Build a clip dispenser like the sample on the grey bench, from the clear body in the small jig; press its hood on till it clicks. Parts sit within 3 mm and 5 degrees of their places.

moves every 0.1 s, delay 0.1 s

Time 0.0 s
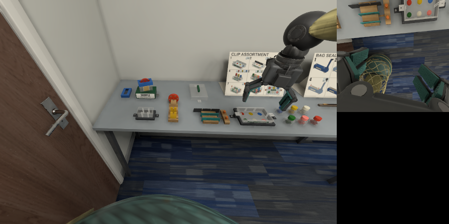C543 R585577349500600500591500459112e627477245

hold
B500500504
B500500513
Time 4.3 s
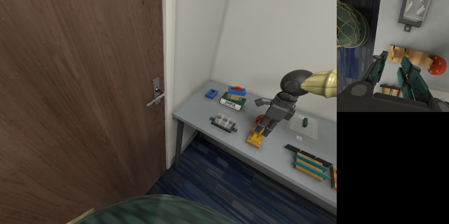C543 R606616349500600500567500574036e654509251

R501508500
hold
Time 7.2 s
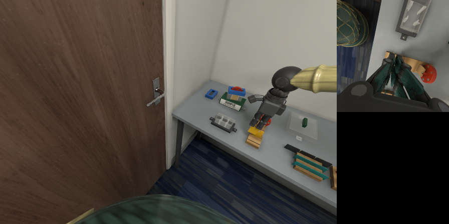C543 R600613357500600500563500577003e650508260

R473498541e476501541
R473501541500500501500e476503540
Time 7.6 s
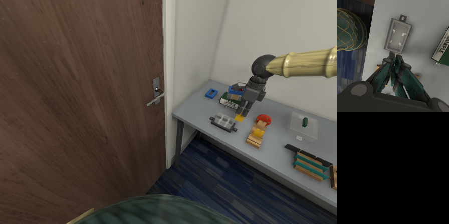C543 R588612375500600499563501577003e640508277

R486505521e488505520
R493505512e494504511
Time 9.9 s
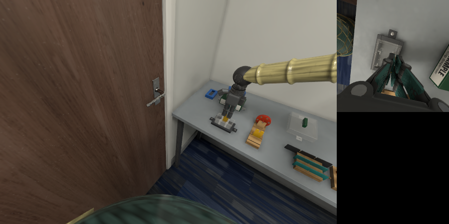C543 R580628386499600501564500577003e633516293

hold
hold
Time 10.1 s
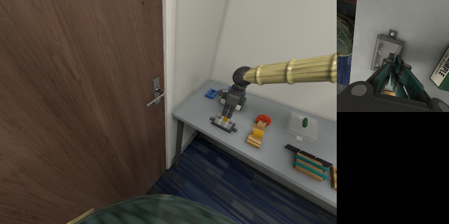C543 R581628386500600501564500577003e633516292

R500501500500500500510
hold
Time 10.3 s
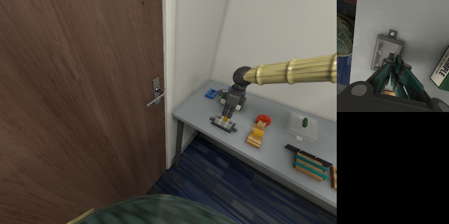C543 R581628386499600501564500577003e633516292

hold
hold
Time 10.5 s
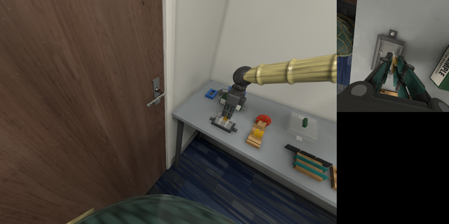C543 R581628386499600501564500577016e633516292

R500500500
R500494500
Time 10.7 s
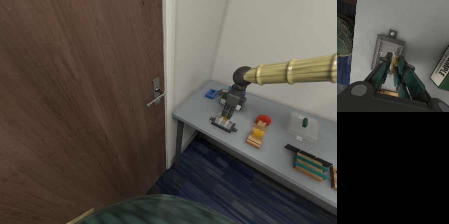C543 R581628386499600501564500577016e633516292

R501487499
R508480493
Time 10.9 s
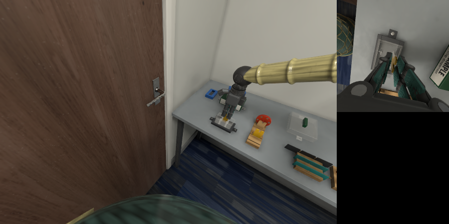C543 R581627386499600501564500577016e633515292

R517478485500500499510e513491478
R529483475
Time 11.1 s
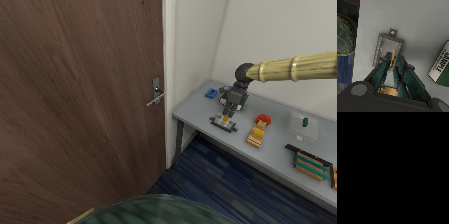C543 R582623385499600501564500577016e634513289

R537491467
R540496465e529500458
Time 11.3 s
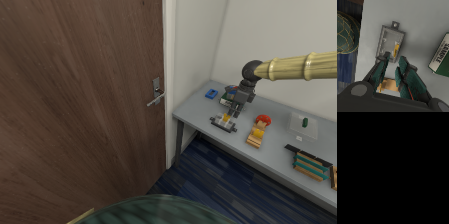C543 R588619380500600501564499577026e639511282

R541498465499500500500e529504458
R539502467e525505461
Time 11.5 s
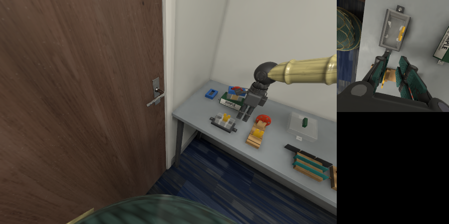C543 R597618372500600501564499577026e645511273

R534503470e520505465
R524505478
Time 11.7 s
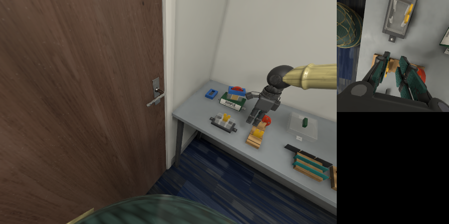C543 R606618364500600501564500577026e651512264

R514505488
R506504495
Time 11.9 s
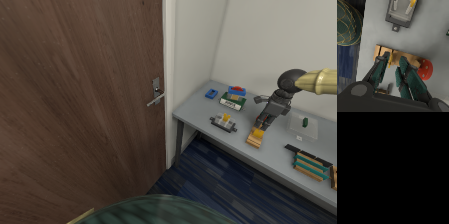C543 R612619359500600501564500577026e654513257

hold
hold
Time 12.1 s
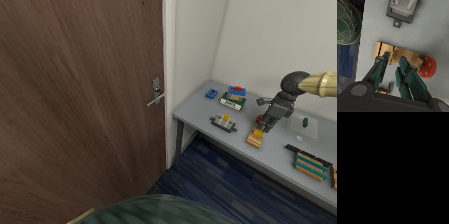C543 R613620357500600500564500577026e655514256

hold
hold
R499500501
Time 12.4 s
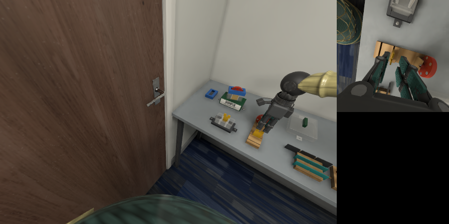C543 R613620357500600500564500577026e655513256

R498500501
R498499501
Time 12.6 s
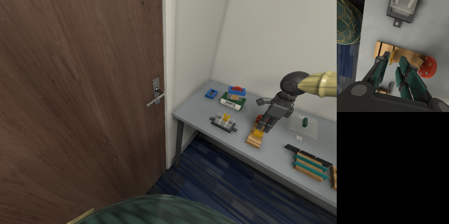C543 R613620358500600500564500577026e655513256

R499499501
hold
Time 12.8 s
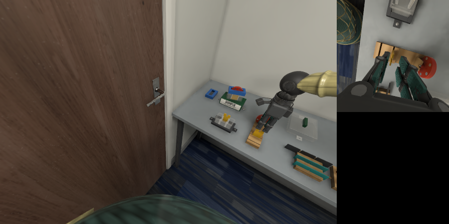C543 R613620358500600500564500577026e655513256

hold
R497506499500499500490
R495512499
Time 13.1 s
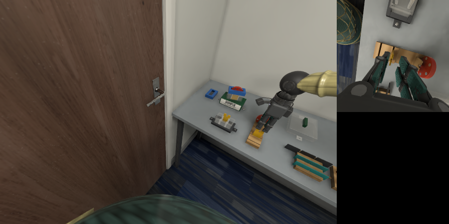C543 R613620358500600500564500577026e655513257

R497514500
R499513500
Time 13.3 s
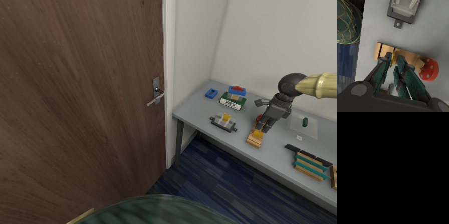C543 R612623358500600500563500577016e654514258

R500509499e502505502
R500505500e502504501
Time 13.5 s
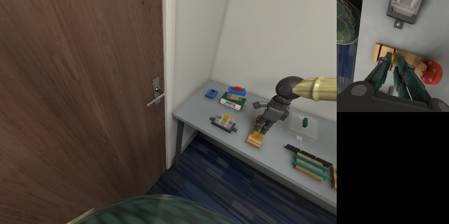C543 R612626358500600500563500577016e654515259

R500502500e501502501
Re501500500
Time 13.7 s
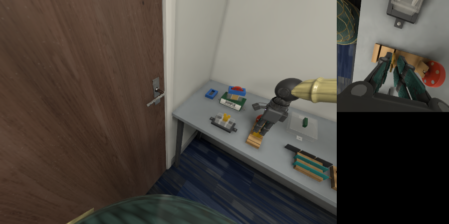C543 R612627358500600500563500577016e655516259

R499500500
R499500500501500499484
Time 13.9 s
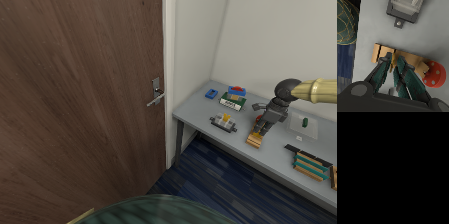C543 R612628358500600500563500577016e655516259

hold
R500499500500500500500
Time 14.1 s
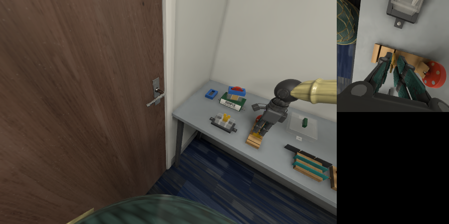C543 R612628358501600501563499577016e655516259

hold
hold
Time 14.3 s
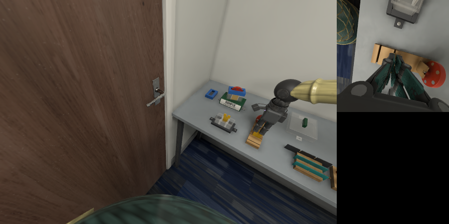C543 R612628358501600501563499577004e655516259

hold
hold
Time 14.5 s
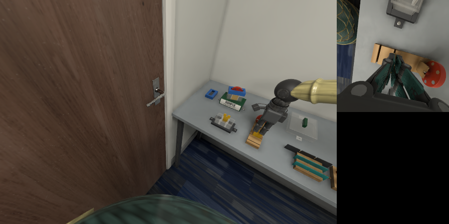C543 R612628358500600501563499577003e655516259

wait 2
R500499499
hold
R500500500
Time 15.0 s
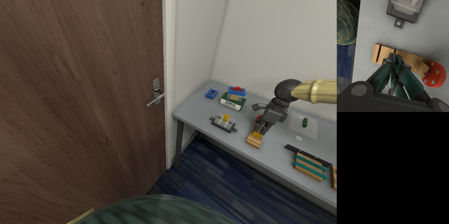C543 R612628357500600501563499577003e655516259

hold
hold
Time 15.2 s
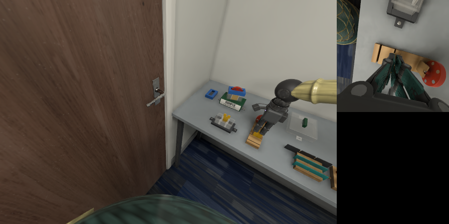C543 R612628357500600501563499577003e655516259

R499494500
R499487500
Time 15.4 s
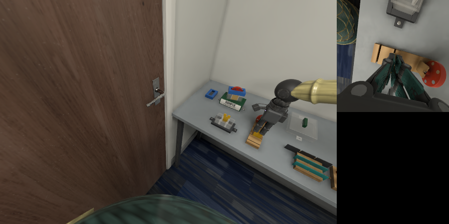C543 R612628357500600501563499577003e655516259

R496478502e498493495
R491471504e495490497
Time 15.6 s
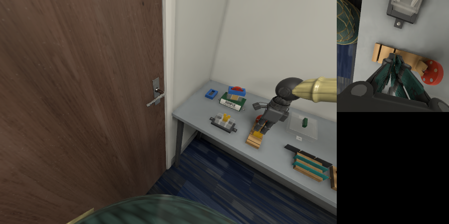C543 R612625358500600501563499577003e655515258

R480471511e488487507
R468477517e482486520
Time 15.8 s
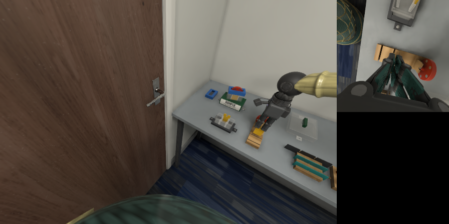C543 R610619358500600501563499577003e654513257

R460487521e478489529
R458493523e477492532
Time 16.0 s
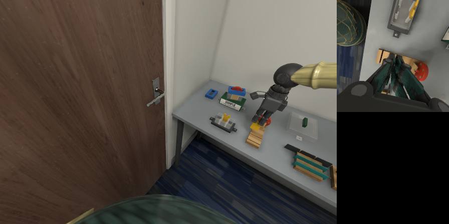C543 R604613362501600501563499577003e650509262

R459498523e477495533
R458500523e476496533
